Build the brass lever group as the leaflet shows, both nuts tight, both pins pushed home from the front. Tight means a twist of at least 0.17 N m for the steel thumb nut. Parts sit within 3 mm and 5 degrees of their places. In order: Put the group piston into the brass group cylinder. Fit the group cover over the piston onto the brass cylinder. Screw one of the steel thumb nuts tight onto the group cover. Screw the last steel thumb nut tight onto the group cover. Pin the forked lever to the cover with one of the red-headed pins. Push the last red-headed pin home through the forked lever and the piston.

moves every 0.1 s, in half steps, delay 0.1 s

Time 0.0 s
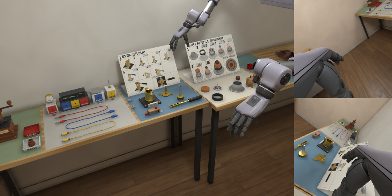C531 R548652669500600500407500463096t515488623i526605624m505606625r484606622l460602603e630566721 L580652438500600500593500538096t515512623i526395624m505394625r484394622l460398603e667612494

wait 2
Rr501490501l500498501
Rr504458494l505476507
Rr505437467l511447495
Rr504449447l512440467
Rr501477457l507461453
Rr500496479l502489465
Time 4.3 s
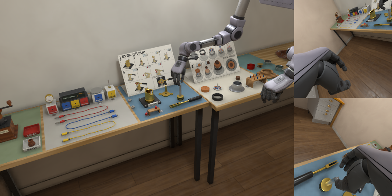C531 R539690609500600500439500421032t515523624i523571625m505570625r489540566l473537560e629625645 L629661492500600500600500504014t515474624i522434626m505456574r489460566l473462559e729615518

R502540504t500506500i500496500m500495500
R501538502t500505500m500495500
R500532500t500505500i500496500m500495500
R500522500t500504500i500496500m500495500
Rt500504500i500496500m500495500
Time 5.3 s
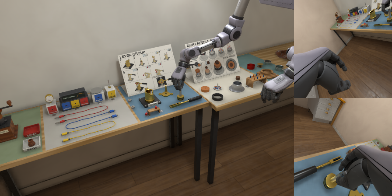C531 R540701610500600500438500421013t515530625i522560625m505557625r489540566l473537560e627624643 L629661492500600500600500504014t515474624i522434626m505456574r489460566l473462559e729615518

Ri500496500m500495500
Ri500495500m500500499
Ri500495500
Ri500495500
Rt500509498i500497499m500494499r500500499l500500499
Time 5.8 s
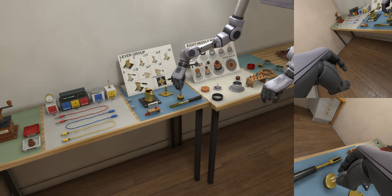C531 R539701610500600500438500421010t515530625i521555626m505554625r489540566l473537560e627624643 L629661492500600500600500504014t515474624i522434626m505456574r489460566l473462559e729615518

Rt501515496i500495497m500491497r500500497l500500497 L501500502
R501490502t501517494i500494496m500491496
R500472500t501516495i499493497r500500497l500500497
R497448499t501517495i499492497m500490495r500500497l500500498
R497428499t502518494i499490496m500489494l500500498
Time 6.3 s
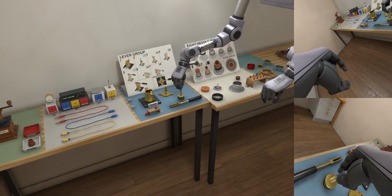C531 R540699610500600500439500421006t515533624i521554625m505553626r489540563l473537557e628625644 L629661492500600500600500504014t515474624i522434626m505456574r489460566l473462559e729615519

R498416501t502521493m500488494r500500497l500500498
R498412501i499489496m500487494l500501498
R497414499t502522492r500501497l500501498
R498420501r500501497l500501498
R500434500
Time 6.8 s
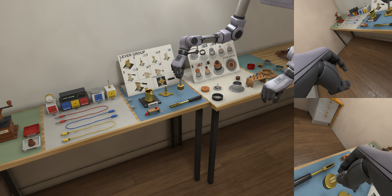C531 R540678610500600500438500421005t516533624i521554625m505552626r489541559l473538553e631625648 L629661492500600500600500504014t515474624i522434626m505456574r489460566l473462559e729615519

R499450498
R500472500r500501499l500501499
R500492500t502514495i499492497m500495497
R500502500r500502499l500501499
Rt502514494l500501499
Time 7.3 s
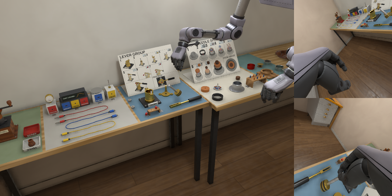C531 R540667610500600500438500421000t516542622i521551624m505545623r488542556l472539551e631625649 L629661492500600500600500504014t515474624i522434626m505456574r489460566l473462559e729615519

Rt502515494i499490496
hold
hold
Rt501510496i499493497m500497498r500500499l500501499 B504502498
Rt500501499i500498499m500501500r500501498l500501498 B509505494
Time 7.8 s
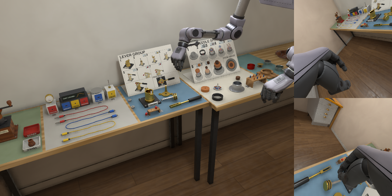C531 R539667610500600500438500421000t516542622i521551625m505546623r488543556l472540550e631625649 L629661492500600500600500504014t515474624i522434626m505456574r489460566l473462559e729615519

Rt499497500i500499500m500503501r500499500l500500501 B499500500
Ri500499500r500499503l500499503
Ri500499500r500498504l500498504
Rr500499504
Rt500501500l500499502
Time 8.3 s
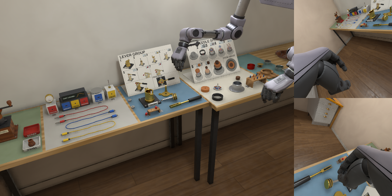C531 R540668610500600500438500421000t515539623i521551625m505549624r488542557l472540552e631625649 L629661492500600500600500504014t515474624i522434626m505456574r489460566l473462559e729615518

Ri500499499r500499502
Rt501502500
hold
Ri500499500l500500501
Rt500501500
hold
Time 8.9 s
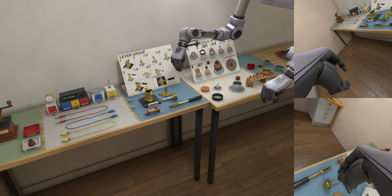C531 R539667610500600500438500421000t515539623i521551625m505549624r489541560l473539555e631625649 L629661492500600500600500504014t515474624i522434626m505456574r489460566l473462559e729615518

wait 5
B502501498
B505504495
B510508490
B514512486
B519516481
